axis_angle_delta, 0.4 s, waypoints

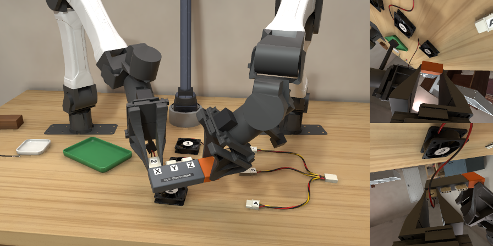R 407 -59 889, 89 26 -37, -27 96 3, 23. L 411 51 886, -11 -71 -69, 88 25 -40, 44. Camera 1000 4 1240, -91 -1 -41, -1 100 0

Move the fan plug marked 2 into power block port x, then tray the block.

right position: -0.3 -0.2 0.1; rotation: -0.33 -0.22 -0.92 2.6; gripper: 1.3
left position: 0.1 -0.2 0.0; rotation: -0.03 -0.75 -0.66 1.3; gripper: 3.3
